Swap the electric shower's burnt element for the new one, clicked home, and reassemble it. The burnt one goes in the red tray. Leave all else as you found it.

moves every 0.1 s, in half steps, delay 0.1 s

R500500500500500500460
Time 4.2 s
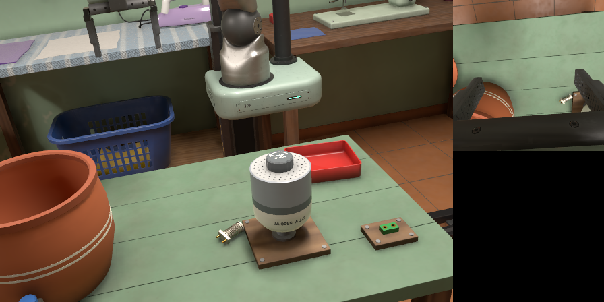C527 R444562480500600500598500519110e489485557

R507502495500508500460
R514504486500522500471
R531510468500544500500
R547514452500568500500
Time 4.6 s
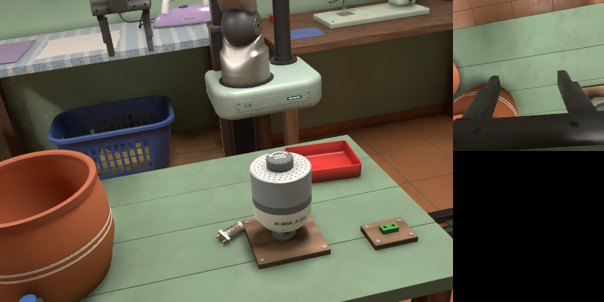C527 R447562478500600500600500507066e490485556

R561518440500584500500
R565522436500592500500
R566522434500594500500
R566520434498596500500
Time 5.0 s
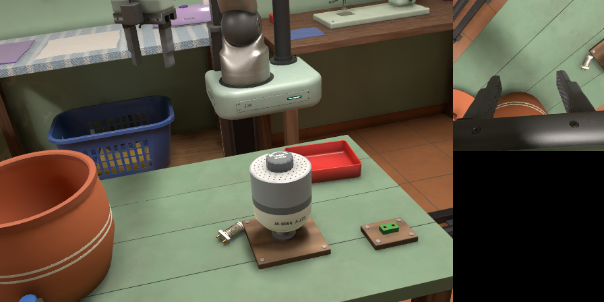C527 R460567465500600500584500446066e491487549

R566520434498596500500
R568520435500596500500
R566522432500596500500
R566522434498596500500
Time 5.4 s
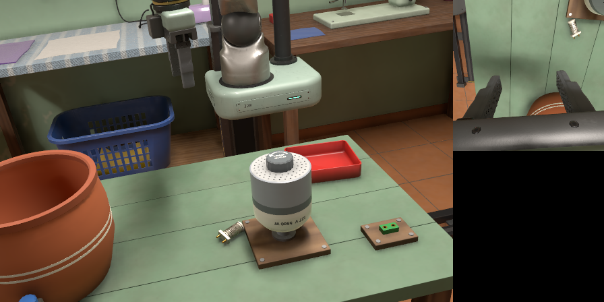C527 R475571451500600501526501403066e495491538

R566520434498596500500
R566520434500596500500
R566522434500596500500
R566520434498596500500
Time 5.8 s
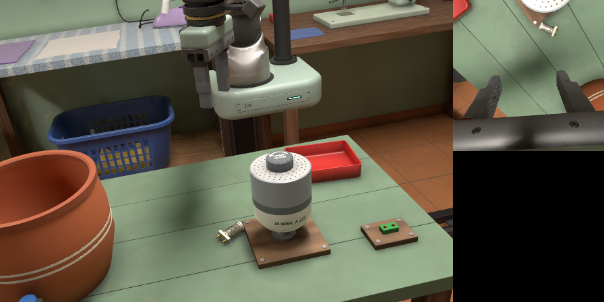C527 R490576436500600501455501411066e502498525

R566520434498596500500
R566522434500594500500
R565530436500586500500
R563542438498572500500
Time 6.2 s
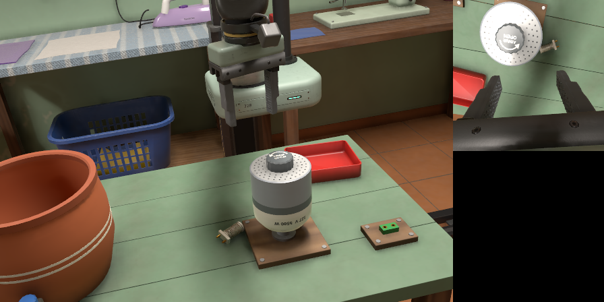C527 R505581422500600501407500463066e512509513

R547546452498548500500
R524542475500522500500
R507526493
R500512500
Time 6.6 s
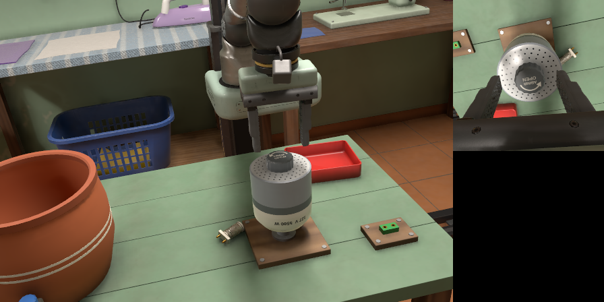C527 R514590414500600501400500492066e518520504

hold
hold
R500498502
R498498512
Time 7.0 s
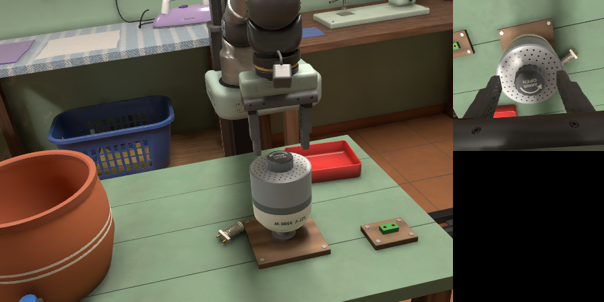C527 R514591414500600500400500492066e518520504

R497502522
R497524520e496482514
R498546512
R499546506
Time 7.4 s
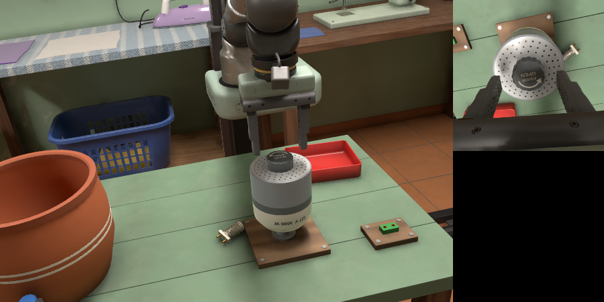C527 R513594418500600500400500492066e518517506

R500532502
R500516500
hold
hold
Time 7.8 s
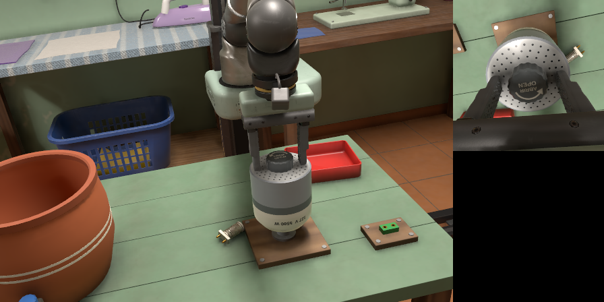C527 R513600418500600500400500492066e518518505

R500500500498500500460
hold
hold
hold
hold
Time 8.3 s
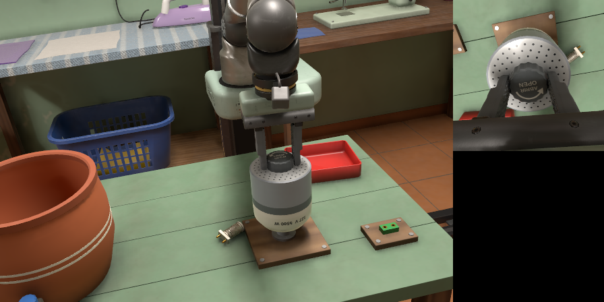C527 R513600418500600499400500492044e518517506

hold
R500500500502492500500
R500500500500482500500
R500500500500466500500
R500500500500448500500
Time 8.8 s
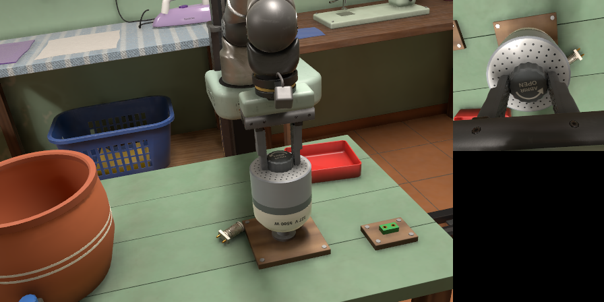C527 R513600418500600500401500483044e518517506

R500500500500428500500
R500498500500410500500
R500498500500398500500
R500498500500390500500
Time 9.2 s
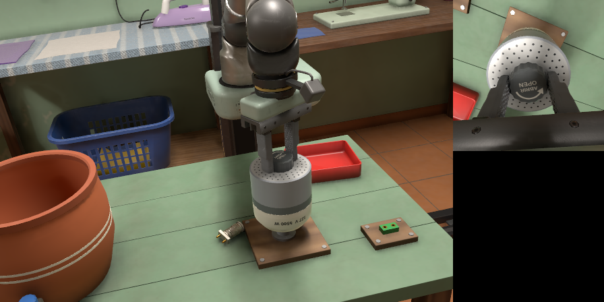C527 R513600418500600500427500431044e514517506

R500498500500386500500
R500498500500384500500
R500498500500386500500
R500498500500386500500
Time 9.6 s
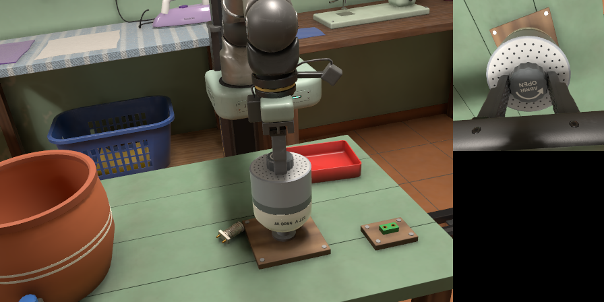C527 R513600418500600500506500400044e509517505

R500498500500386500500e468502500
R500498500500386500500
R500498500500386500500
R500498500500386500500
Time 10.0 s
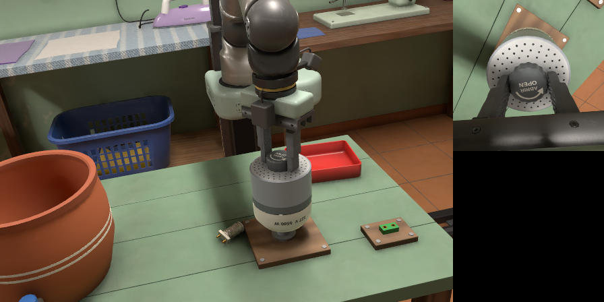C527 R513600418500600500580500440044e503517505

R500498500500386500500
R500498500500386500500
R500498500500386500500
R500498500500386500500
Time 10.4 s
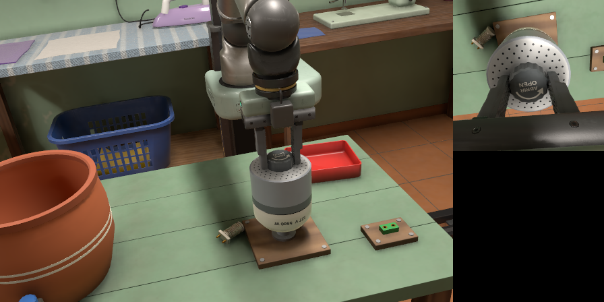C527 R513600418500600500597500523044e498518504

R500500500500384500500
R500500500500386500500e468510498
R498500500500386500500
R498500500500386500500
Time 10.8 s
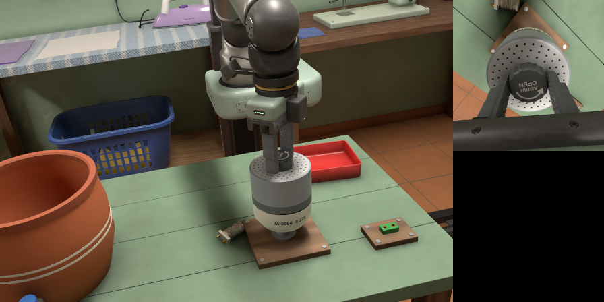C527 R513600418500600500544500590044e492520504

R498500500500386500500
R500500500500386500500
R498500500500386500500
R498500500500384500500
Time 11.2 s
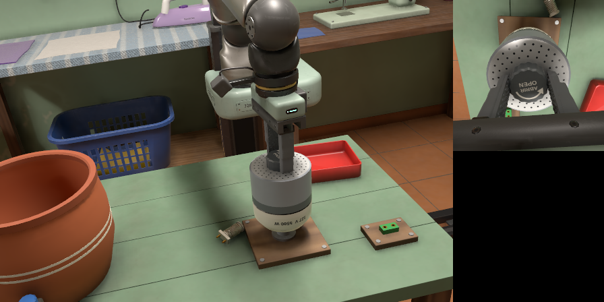C527 R513599418500600500459500591044e487522503

R498500500500386500500
R498500500500388500500e475520494
R498500500500398500500
R498500500500412500500
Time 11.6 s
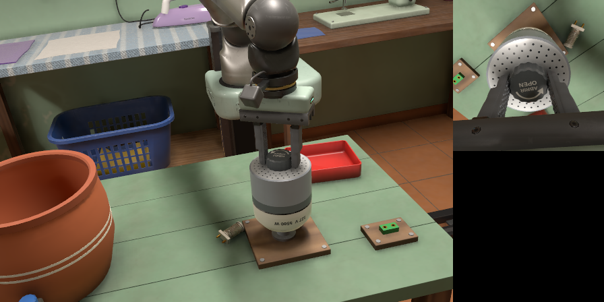C527 R513599418500600500404500529044e481525502

R498500500500432500500
R498500500500452500512
R498500500500474500500
hold
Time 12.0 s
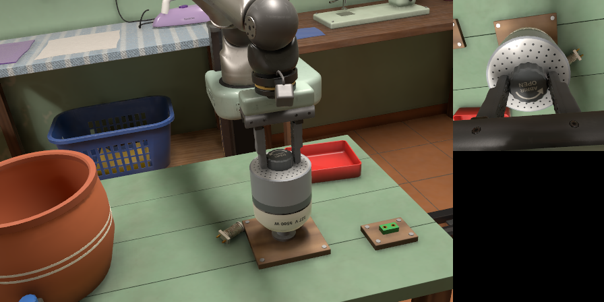C527 R513599418500600500401500483056e479528501

hold
hold
R502500500
hold
hold
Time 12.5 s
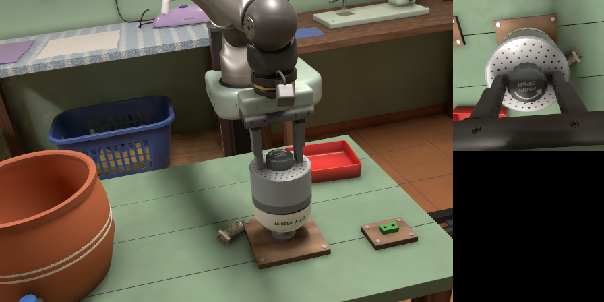C527 R513599418500600500402500482056e478528501

hold
R500500500500524500500
R500500500500552500500
R500500500500580500500
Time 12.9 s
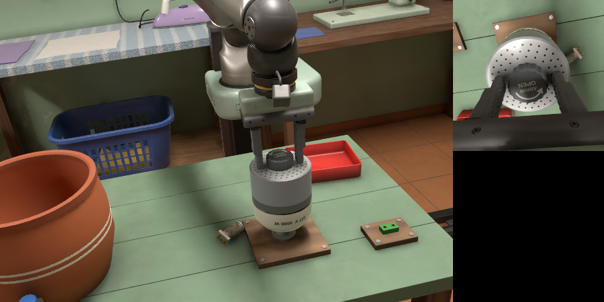C527 R513599418500600500400500495056e479528501

R500500500500600500500e516488502
R500500500500608500500
R500500500500608500500
R500500500500608500500
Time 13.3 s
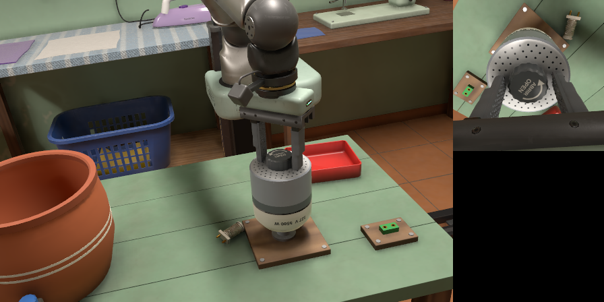C527 R513599418500600500424500565056e482525502

R500498500500610500500
R500498500502610500500
R500500500500608500500e518492500
R500500500500608500500
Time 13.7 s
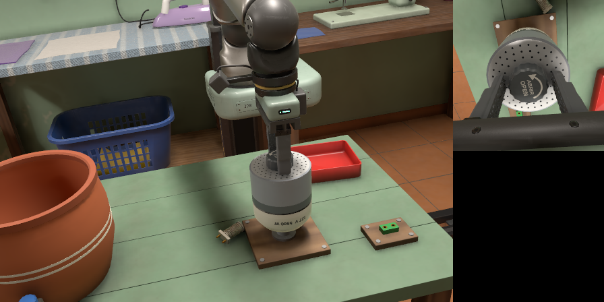C527 R513599418500600500497500600056e488522503

R498500502500610500500
R502500500500610500500
R500500500500608500500
R500500500500608500500
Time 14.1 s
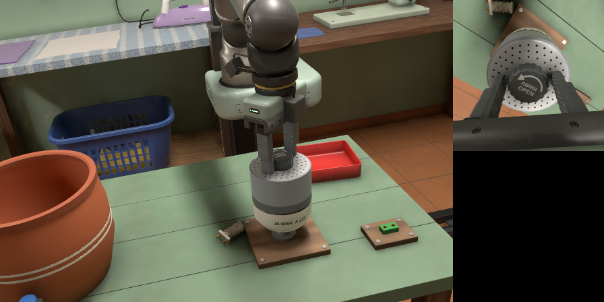C527 R513599418500600500572500570056e493519504

R500500500500610500500
R500500500500608500500
R500500500500608500500
R500500500500610500500e518496500
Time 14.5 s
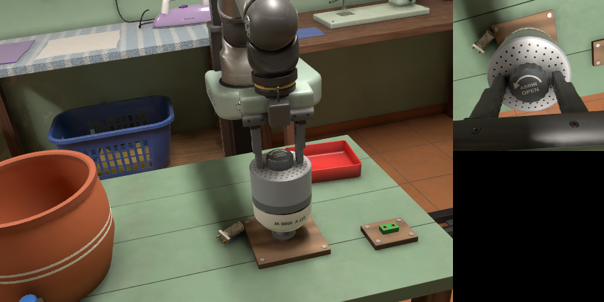C527 R513599418500600500600500494056e498518505

R500500500500608500500
R500500500500608500500
R502500500500610500500
R500500500500608500500
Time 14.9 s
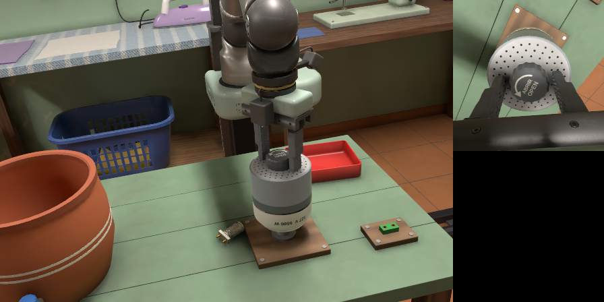C527 R513599418500600500562500422056e503517505

R500500498500608500500
R500500500500610500500
R500500500500610500500
R500500500500608500500
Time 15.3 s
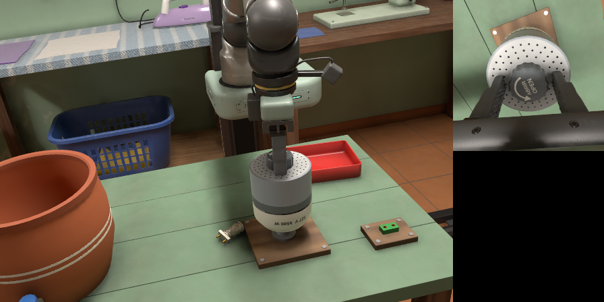C527 R513599418500600500483500401056e509517505

R500500500500606500500
R500500500500602500500e518500502
R500500500500594500500
R500502500500578500500
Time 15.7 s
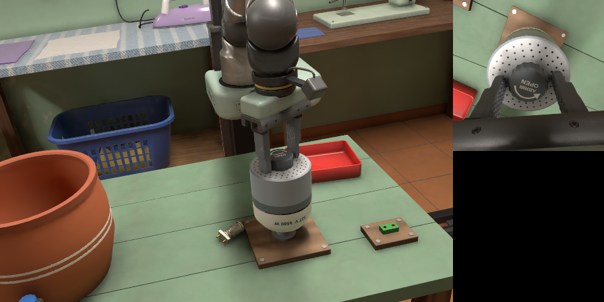C527 R513599418500600500418500443056e514517506

R500502500500558502500
R500500500500538502500
R500500500500522500469
R500500500500510500500
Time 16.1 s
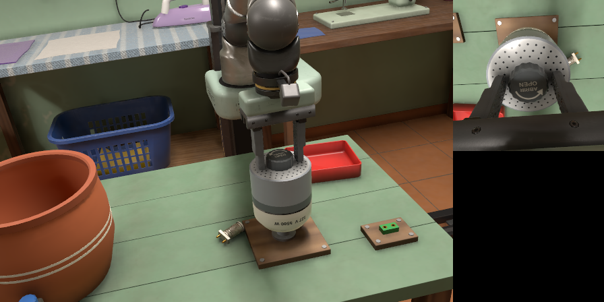C527 R513599418500600500402500479051e517517506

hold
hold
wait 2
R500500500500480500500
R500500500500456500500
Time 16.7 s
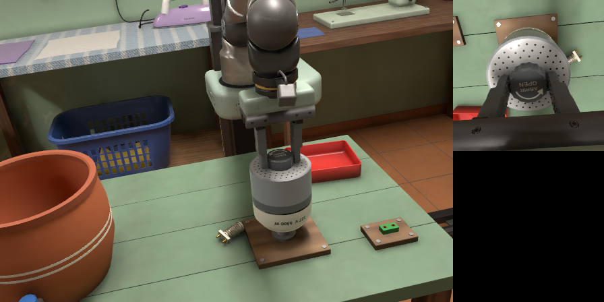C527 R513599418500600500402500480045e518517506

R500500500500430500500
R500500500500410500500
R500500500500398500500
R500500500500390500500
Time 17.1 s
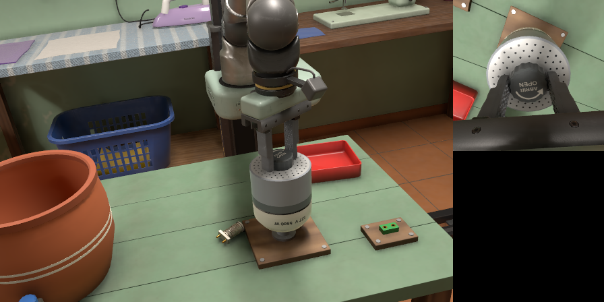C527 R513599418500600500429500429045e514517506

R500500500500388500500
R500500500500386500500e468500500
R500500500500386500500
R500500500500388500500
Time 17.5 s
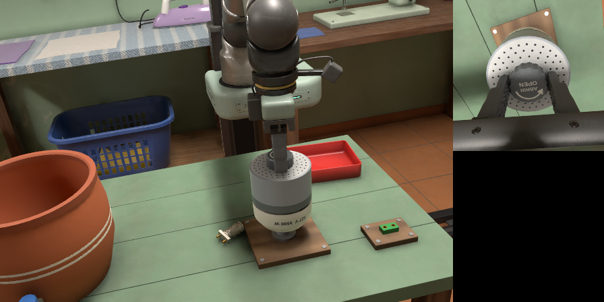C527 R513599418500600500508500400045e509516506

R500500500500386500500
R500500500500386500500
R500500500500388500500
R500500500500386500500
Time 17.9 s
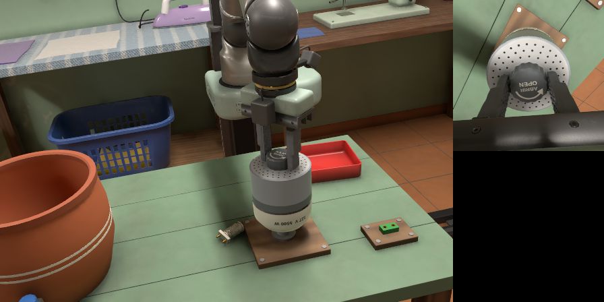C527 R513599418500600500581500441045e503517505

R500500500500386500500
R500500500500386500500
R500500500500386500500e468508496
R500500500500386500500
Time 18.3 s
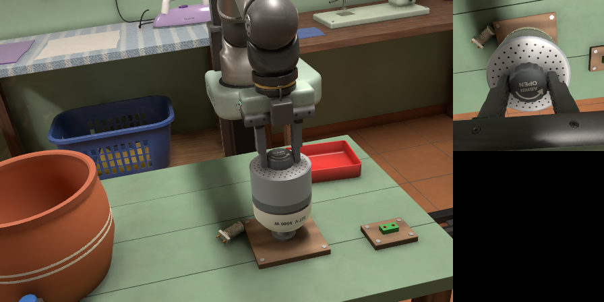C527 R513599418500600500597500524045e498518505

R498500500500388500500
R498500500500388500500
R500500500500386500500
R500500500500386500500
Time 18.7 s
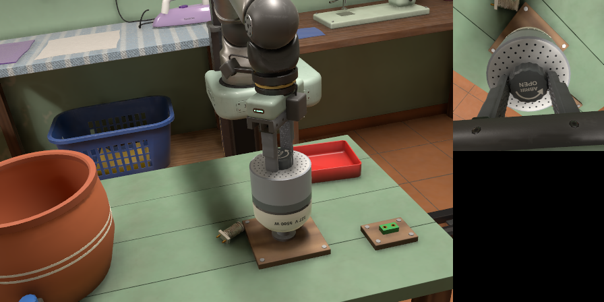C527 R513599418500600500544500590045e492520504

R500500500500388500500
R498500500500388500500
R498500500500386500500e472516496
R498500500500386500500
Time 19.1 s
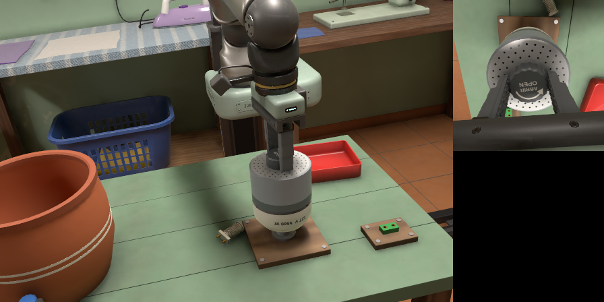C527 R513599418500600500460500592045e487522503

R500498500500386500500
R500498500500388500500
R500496500500400500500
R498496500500414500500
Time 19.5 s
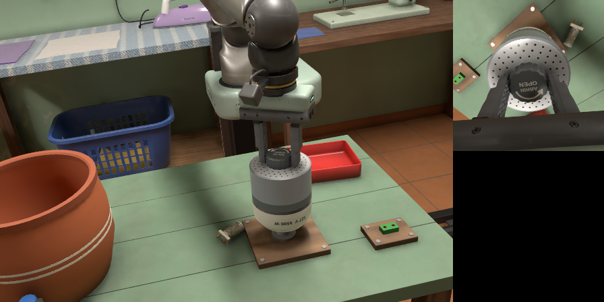C527 R513599418500600500405500530045e482525502

R498494500500434500500
R500494500500454500500e488508498
R500494500500476500500
R498494500500492500500
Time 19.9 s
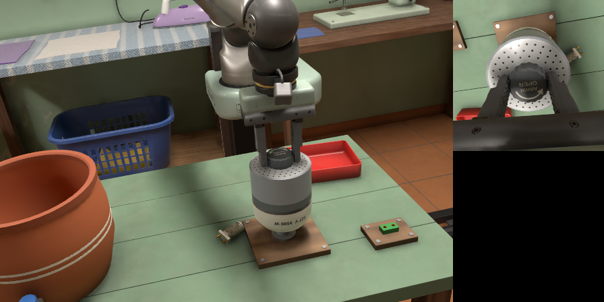C527 R513598418500600500401500486045e479527501

hold
hold
R502486500
R502466500
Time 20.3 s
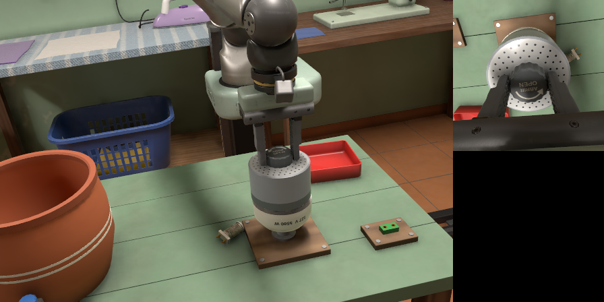C527 R513597418500600500401500484045e479528501

R501436504500504500500
R499418510500506500500
R492424531500512500500
R484452554500518500500
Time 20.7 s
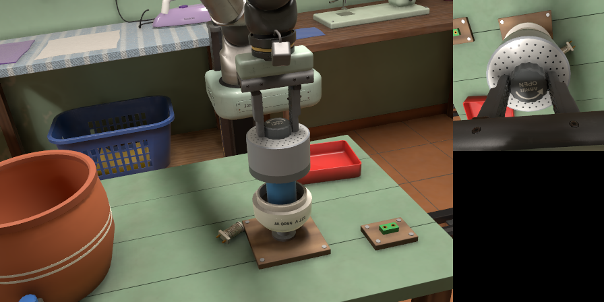C527 R513583420500600500401500488045e481523504

R477490582500524500500
R474526599500528500500e457440581
R473552605502528500500
R474566599502528498500
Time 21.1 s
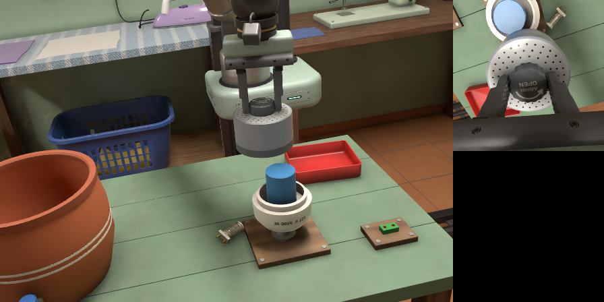C527 R507583439499600499400499507045e473510519

R477578592502530498500
R479588582500530500500
R485600563500528500500
R488606545502524500500
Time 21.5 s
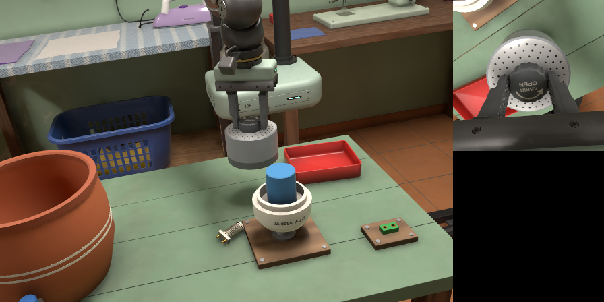C527 R502602458500600499404500529045e469502531

R493594523502516500500
R499574508
R502546502
R500526500
